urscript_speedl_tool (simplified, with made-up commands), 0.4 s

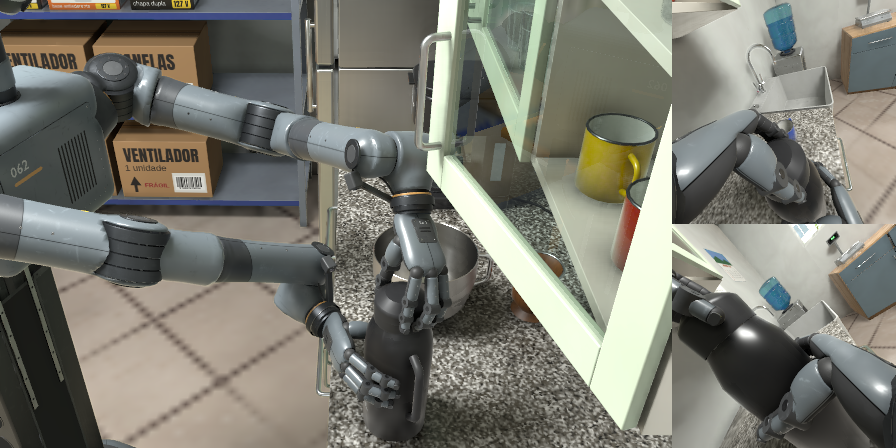R 94 824 806, 96 17 -23, -23 -1 -97, 96, tips 18 -10 122, 29 109 121, 6 105 125, -18 107 121. L 86 698 797, -28 95 -14, -46 0 89, 72, tips 17 -3 125, 28 -92 127, 6 -91 125, -17 -92 121. Camera 963, 0 57 82, 100 1 0

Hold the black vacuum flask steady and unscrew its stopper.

right: speedl(in_tool([0.000, 0.000, 0.000, 0.00, 0.00, 0.00]), a=5)
right: rq_move(28)
right: set_thumb([-0.001, -0.003, 0.003])
right: set_index([0.000, 0.000, 0.000])
right: set_middle([0.000, -0.003, 0.000])
right: set_ring([0.000, 0.000, 0.000])
left: speedl(in_tool([-0.001, -0.004, -0.001, 0.23, 0.00, -0.72]), a=5)
left: rq_move(105)
left: set_thumb([0.000, 0.000, 0.000])
left: set_index([0.000, 0.000, 0.000])
left: set_middle([0.000, 0.000, 0.000])
left: set_ring([0.000, 0.000, 0.000])
